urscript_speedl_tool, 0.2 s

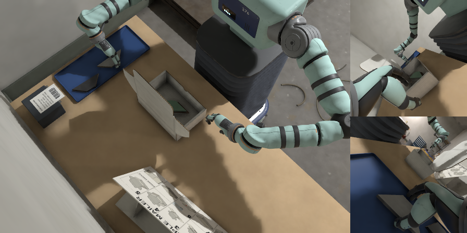R -260 1374 870, 2 100 -2, 66 -3 -75, 57, tips 13 5 105, 18 74 105, 3 74 105. L 157 1241 509, -19 97 17, 71 26 -66, 40, tips 12 -13 105, 17 -66 105, 3 -65 105. Base. Camera 2194, 1 92 40, 100 -1 0

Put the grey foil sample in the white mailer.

speedl(in_tool([0.000, 0.001, 0.014, 0.00, 0.00, 0.00]), a=5) # right
rq_move(76) # right
set_thumb([0.000, 0.000, 0.000]) # right
set_index([0.000, 0.000, 0.000]) # right
set_middle([0.000, 0.000, 0.000]) # right
speedl(in_tool([0.000, 0.000, 0.000, 0.00, 0.00, 0.00]), a=5) # left
rq_move(128) # left
set_thumb([0.000, 0.000, 0.000]) # left
set_index([0.000, 0.000, 0.000]) # left
set_middle([0.000, 0.000, 0.000]) # left
set_base([0.000, 0.000, 0.00])
